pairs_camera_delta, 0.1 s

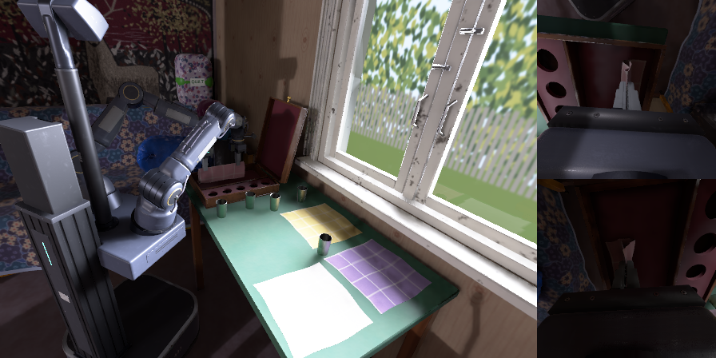R -165 -86 1433, -7 89 45, 49 42 -76, 2. L -319 -55 1350, -6 89 45, -49 -42 76, 2. Base. Camera 669, 6 -89 -45

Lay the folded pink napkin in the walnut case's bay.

R: position x=+4 y=+14 z=-3 rotation rx=+0.0 ry=+0.0 rz=+0.0 grip=-2 | L: position x=+5 y=+14 z=-4 rotation rx=-0.1 ry=+0.0 rz=+0.0 grip=-2 | base forward=+0 left=+0 turn_left=+0.0
